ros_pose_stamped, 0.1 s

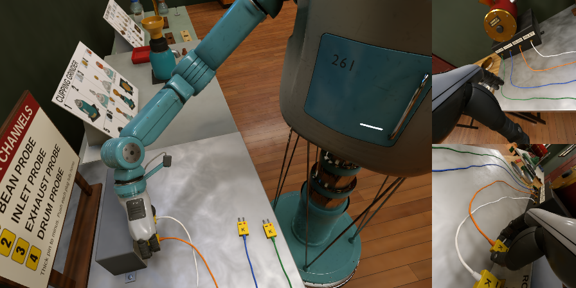R 566 -206 53, 6 -3 -100, 53 85 0, 19, tips 17 30 124, 22 64 125, 4 64 125. L 427 222 245, 0 0 -100, -100 0 0, 96, tips 15 12 123, 21 -106 124, 4 -106 125. Base. Camera 595 96 600, -46 -53 -72, -69 72 -9
right_pose: {position: {x: 0.5655, y: -0.2057, z: 0.0529}, orientation: {x: 0.275, y: 0.961, z: -0.008, w: 0.033}}
right_gripper: {position: 0.0189}
right_thumb: {thumb_x: 0.0167, thumb_y: 0.0298, thumb_z: 0.1240}
right_index: {index_x: 0.0217, index_y: 0.0637, index_z: 0.1252}
right_middle: {middle_x: 0.0039, middle_y: 0.0638, middle_z: 0.1249}
left_pose: {position: {x: 0.4273, y: 0.2219, z: 0.2454}, orientation: {x: -0.707, y: 0.707, z: -0.001, w: 0.000}}
left_gripper: {position: 0.0960}
left_thumb: {thumb_x: 0.0152, thumb_y: 0.0120, thumb_z: 0.1231}
left_index: {index_x: 0.0212, index_y: -0.1057, index_z: 0.1242}
left_middle: {middle_x: 0.0041, middle_y: -0.1062, middle_z: 0.1253}
base: {forward: 0.0000, left: 0.0000, turn_left: 0.000}

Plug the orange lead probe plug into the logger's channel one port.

right_pose: {position: {x: 0.5749, y: -0.2142, z: 0.0534}, orientation: {x: 0.249, y: 0.968, z: -0.009, w: 0.038}}
right_gripper: {position: 0.0041}
right_thumb: {thumb_x: 0.0182, thumb_y: 0.0572, thumb_z: 0.1134}
right_index: {index_x: 0.0204, index_y: 0.0457, index_z: 0.1183}
right_middle: {middle_x: 0.0042, middle_y: 0.0543, middle_z: 0.1211}
left_pose: {position: {x: 0.4278, y: 0.2212, z: 0.2451}, orientation: {x: -0.707, y: 0.707, z: 0.000, w: 0.000}}
base: {forward: 0.0001, left: -0.0001, turn_left: 0.000}
